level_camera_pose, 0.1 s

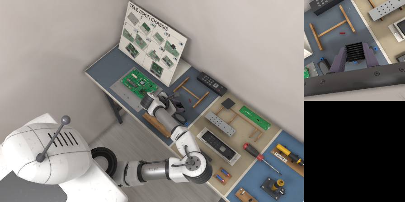R 11 1182 625, 55 79 29, 47 0 -89, 39. Base. Camera 1282, -9 87 49, 99 10 0
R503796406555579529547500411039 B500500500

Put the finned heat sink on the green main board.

R492796417552579533553500415029
